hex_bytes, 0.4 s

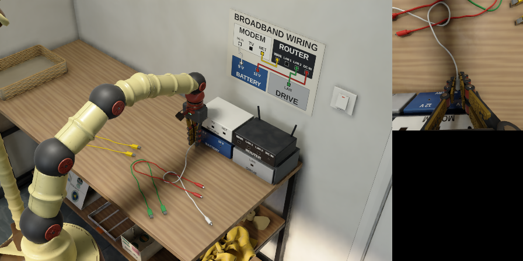R 3 1220 1459, 1 100 0, -72 1 69, 11. Camera 1277, 0 62 78, 100 0 0

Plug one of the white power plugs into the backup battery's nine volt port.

7A781B8178028047D3FF8
